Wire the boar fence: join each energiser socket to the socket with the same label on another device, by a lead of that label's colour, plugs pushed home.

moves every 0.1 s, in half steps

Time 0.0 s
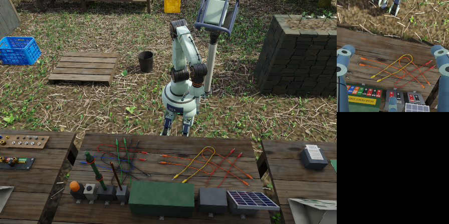C548 R549753500499600500593501464142t500418647i571541647m429541647e522671580

hold
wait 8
R500500500500502500500t500501500i499500500m501500500
R500500500500508500500t500512500i490494500m510494500
R500500500500516500500
R500500500500528500500t500511500i491495500m509495500
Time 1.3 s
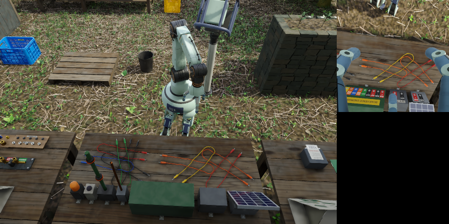C548 R549753500499600500590501456126t500429647i562535647m438535647e522671580

R500500500500536500500t500507499i491495499m509495499
R500500500500538500500t500506500i491495500m509495500
R500500500500538500500t500505500i491495500m509495500
R500500500500534500500t500506500i490494500m510494500
R500500500500526500500t500507500i490494500m510494500
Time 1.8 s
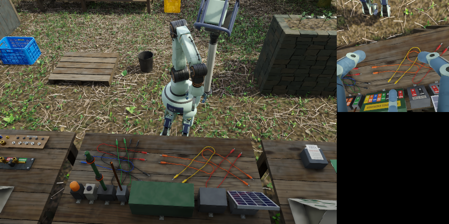C548 R549753500499600500570501428100t500438647i549528647m451528647e522671580

R500500500500518500500t500508500i490494500m510494500
R500500500500510500500t500508500i490494499m510494499
R500500500500504500500t500508500i490494495m510494495
Rt500508500i490494491m510494491
Rt500508500i489494487m511494487
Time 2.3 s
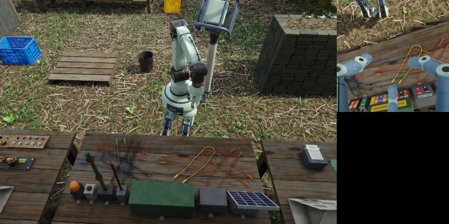C548 R549753500499600500565501424068t500450647i533519641m467519641e522671580

Rt500511495i490494490m510494490
Rt500512491i491495494m510495494
Rt500512489i491495498m509495498
Rt500513490i495497499m505497499
Rt500510494i496498500m504498500
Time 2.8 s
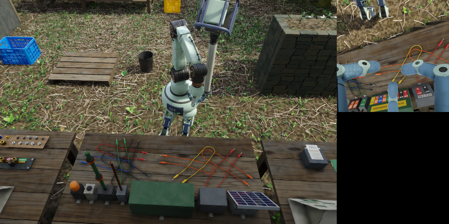C548 R549753500499600500565501424037t500469635i521512633m479512633e522671580

Rt500507497i498499500m502499500 B501498502
Rt500505499 B503494504
Rt500504500 B505489507
Rt500497501 B506484510
Rt500503500 B508480513
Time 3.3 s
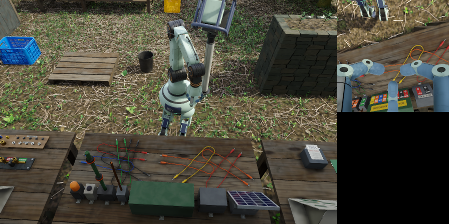C548 R545753500499600500567501426031t500474633i519511633m481511633e518671580

B510477516
B512474518
B513470521
B514468522
B515466523
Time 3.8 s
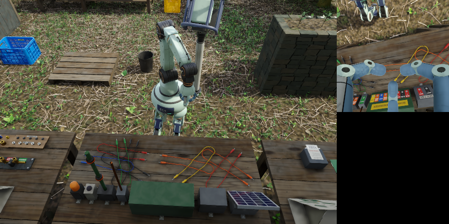C548 R534753501499600500572501431028t500478633i519511633m481511633e502671579

B515464524
B516463525
B516463526
B516463526
B516464525
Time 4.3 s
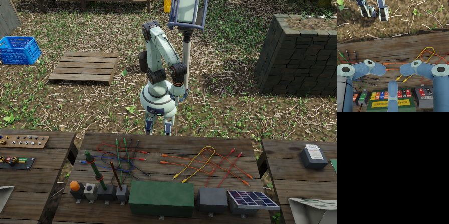C548 R520753501499600500578501438028t500478633i519511633m481511633e480671575

B516465524
B515466523
B514468522
B512472519
B511475517
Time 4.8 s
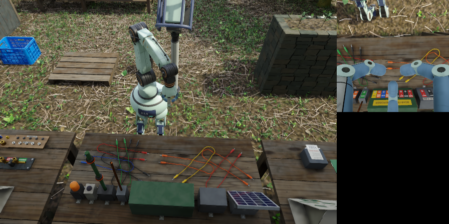C548 R507753500499600500583501445028t500478633i519511633m481511633e462671570

B509478515
B508481513
B506486510
B504490507
B502495504
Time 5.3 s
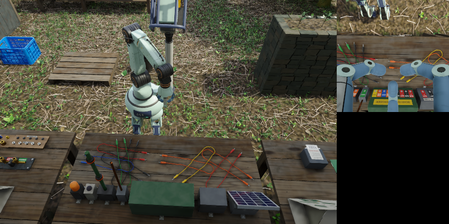C548 R502753499499600500585501448028t500478633i519511633m481511633e452671567

hold
hold
hold
hold
hold
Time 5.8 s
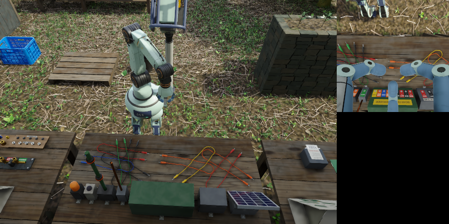C548 R502753499499600500585501448028t500478633i519511633m481511633e452671567

R500502500
R501510501e500508500
R501518501e499520499
R499528501e497532500
R499532501500500500500e497542500
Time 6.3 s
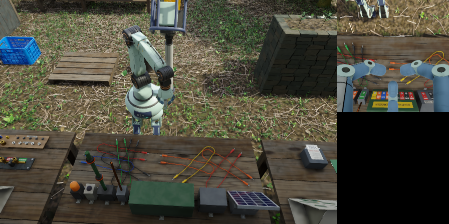C548 R502759499499600500585501448028t500478633i519511633m481511633e452675567

R500540500e497546500
R500548500e499546499
R500552500e500544497
R500546500e499542499
R500540500e499542499
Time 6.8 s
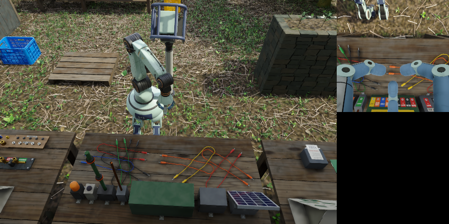C548 R502771499499600501585501448028t500478633i519511633m481511633e451687566

R500538500e499540499
R499536499e499538499
R500538497e499538499
R501538499e499540499
R500542500e497540497
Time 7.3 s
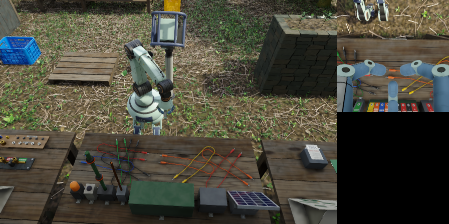C548 R502782499499600500585501448028t500478633i519511633m481511633e451698566

R500540500e497540497
R499542499e497540497
R500540500e497540497
R500542500e496540496
R501542499e496542496
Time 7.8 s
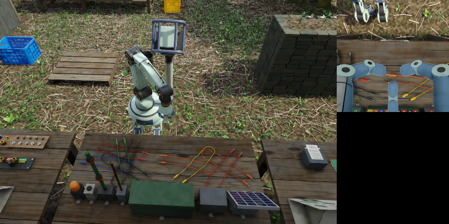C548 R502793499499600500585501448028t500478633i519511633m481511633e450709565

R500542497e495544493
R500542500e494544495
R500542500e493544493
R500540500e493544493
R500538500e491544495
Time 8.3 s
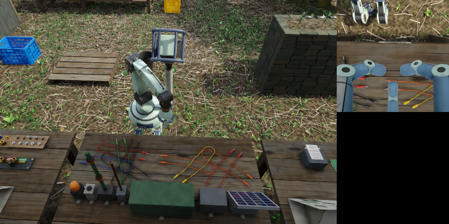C548 R502805499499600500585501448028t500478633i519511633m481511633e449721563

R500538500e491544495
R500538500e490544493
R500540500e491544492
R500538500e490544493
R500534500e490544493
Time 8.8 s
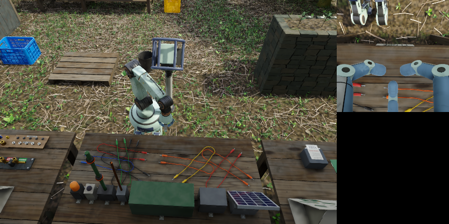C548 R502815499499600500585501448028t500478633i519511633m481511633e446733562

R500528503e488542495
R500520503e491528498
R500512500e497512497
hold
R500502500
hold
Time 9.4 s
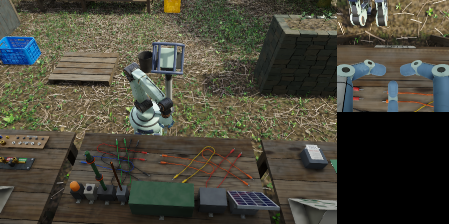C548 R502819499499600500585501448028t500478633i519511633m481511633e444739561

hold
R494482492
R485466478
R467468453501504499500
R452478431501508496500
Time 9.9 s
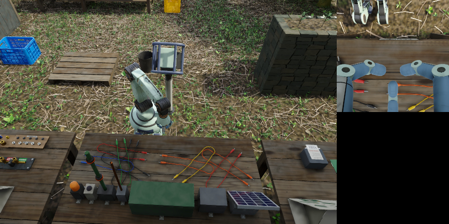C548 R497813492501600501584500446028t500478633i519511633m481511633e446739561

R442488419502518491500
R437498415504528487500
R434508409504532484500
R431514404504532484500
R431516404504532484500
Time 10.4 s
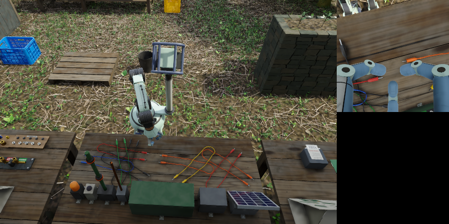C548 R481814467515599504567493426028t500478633i519511633m481511633e453741551

R433520405501532484500
R434524404498532485500
R434526404498532485500
R435530405498532485500
R438532408497532483500
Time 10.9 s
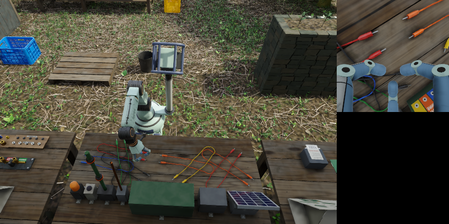C548 R464820440531595499541486410028t500478633i519511633m481511633e452749530

R441536407495534482500
R444540407494536480500
R454544417494538480500
R465544429492536482500
R478542447491530486500
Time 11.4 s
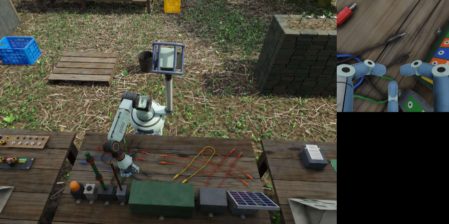C548 R453831418544588482507477403028t500478633i519511633m481511633e444761514

R491540459493524490500
R502532474495514493500
R507524487
R504512496
hold
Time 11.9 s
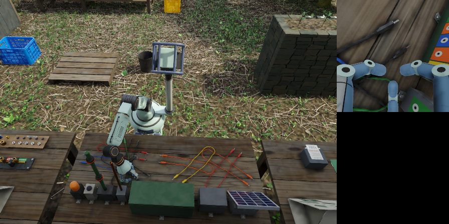C548 R453837413546586476497475403028t500478633i519511633m481511633e442764510

R503500500500502500500
hold
R500500500
R503500500t500504500i496498500m503498500
R517502497t500502499i497498499m503498499
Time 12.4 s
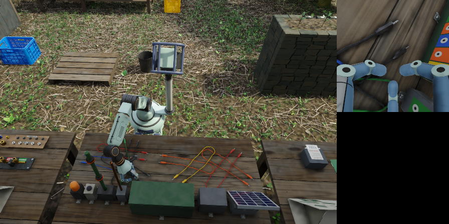C548 R454837413545586476497475403025t500480633i518510633m482511633e443763511

R532504494500502500500t500503500i497498500m503498500
R542510490499506501500t500501499i498498499m503498499
R543514488499506501500t500501500i499499500m501499500
R532518492500504500500t500501499i497498499m503498499
R518522495t500499500i500501500m500500501
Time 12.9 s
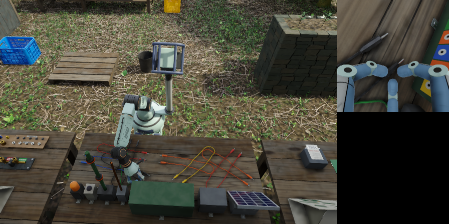C548 R463841411544586474493475404019t500482632i515508632m486508632e446763510

R507520498t500501501i500501501
R501518499t500504501i497498501m503498501
R499514499m504498500
R499518499t500505500i496497500m505497500
R500520497t500499500i499500499m501500499
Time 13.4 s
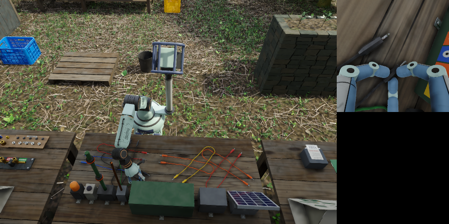C548 R464843411544586474493475404014t500485632i514508633m488507633e446764509

R500520497t500501499i496498498m503498497
Rt500502498i495497497m504497496
R500520497
hold
R500518497
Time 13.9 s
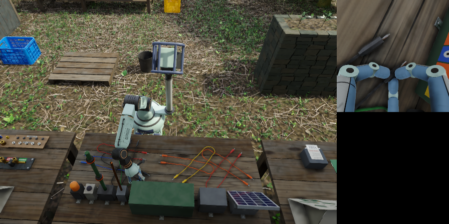C548 R464843411544586474493475403011t500486631i511506629m489508632e446764509

R500510497
R500500497
R500488497
R499478499i499500501
R500468500t500503498i499500500m504497497
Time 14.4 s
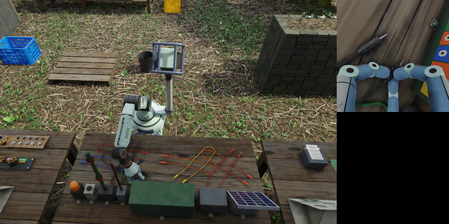C548 R464840411544586474493475403010t500485631i509505629m489507632e447764510

R500464500t500504498i498500500m505496497
R500464500
R500470500i499499500
R500484500
hold
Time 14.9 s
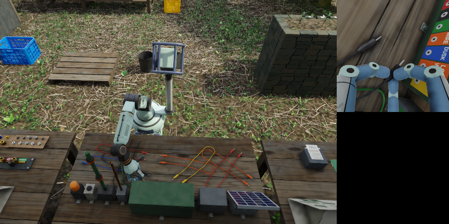C548 R464833411544586474493474404009t500485632i509505630m489507632e447762512

hold
R497480503497500497500i498499500m505495496
R493456507494502492500t500505497i498499499m506495495
R481434518488504481500
R467422527482506472500
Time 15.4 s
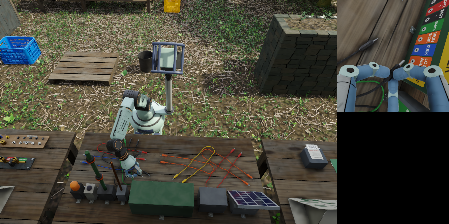C548 R461822413552579468488469406009t500486632i508505629m489507632e446759516

R453416539476508467500m506494495
R447416546475510466500i499499500
R441416552473508464500
R438418555473508464500
R437422553473508464500t500506496i498498500m507493494
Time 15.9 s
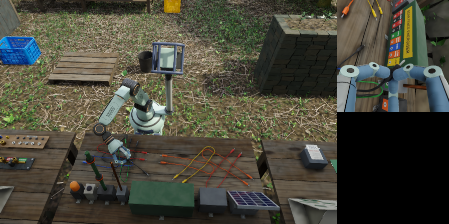C548 R446799425570548447467456416008t500486632i508504629m489507632e442749532

R440422553472508466500t500507495i497498499m508492492
R441422552472508466500m509492492
R448420547470508464500
R459414536472508469500i498499500
R471406525476506475500
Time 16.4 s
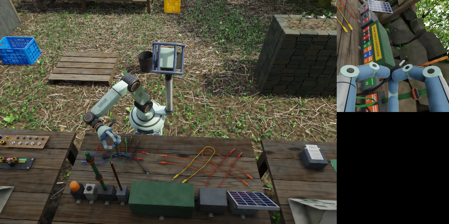C548 R431774436574510433446450432007t500486632i507503628m489507632e442745539

R486400515485502484500
R497398506
R502398504t500508494i500499501m509491491
R502400504
R502402504
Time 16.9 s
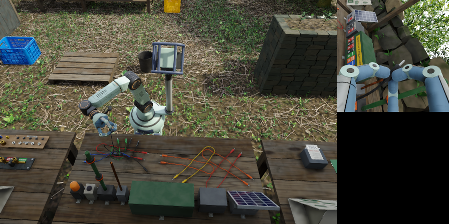C548 R430747438574504433443450434007t500486632i507503628m489507632e444744543

R502404507
R502404510i500500502
R502406510
R502408510499502499500
R503412511499506499500
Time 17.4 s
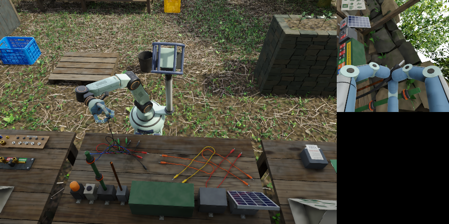C548 R430721441573504432442450435007t500486632i507503628m489507632e443744543

R503414511499512499500i501501503m509491491
R503414514499516499500
R503416514496516496500
R503416514491516495500
R503418511488514492500
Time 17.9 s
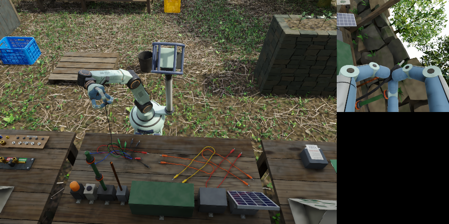C548 R430698444563500422433450446007t500486632i507503628m489507632e444743545

R503418511487512491500
R500420511487512491500i502501504m509490491
R502420513487516491500
R503420511484520491500
R506420511484526491500
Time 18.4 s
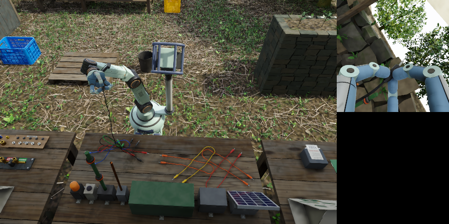C548 R430675447550485415422450463008t500486632i508504630m489506633e444743546

R503422508481528491500
R506422508478526491500
R503430506477520490500
R502436504474516490500i499500500m509491491
R500448503476510491500
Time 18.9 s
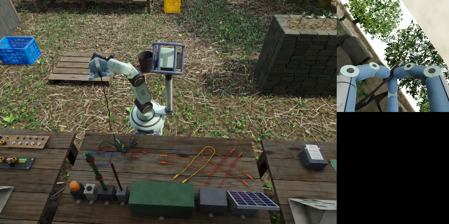C548 R431656448531464412412454489009t500486632i510505631m488506633e450741549

R501458501477506492500
R500466500481504494500
R500474500486502495500i498499499
R500482500489502498500
R500488500
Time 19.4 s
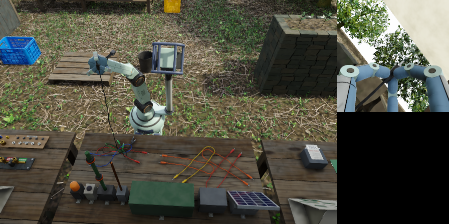C548 R431648448526451417410457497009t500486632i510505631m489506632e450741549

R500494500497500500500
hold
hold
hold
hold
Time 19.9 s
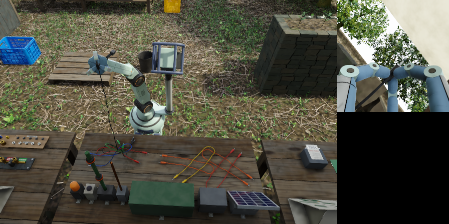C548 R430647448526450417410457498009t500486632i510505631m489506632e450742548

hold
hold
hold
hold
Ri497499498m509492492
hold
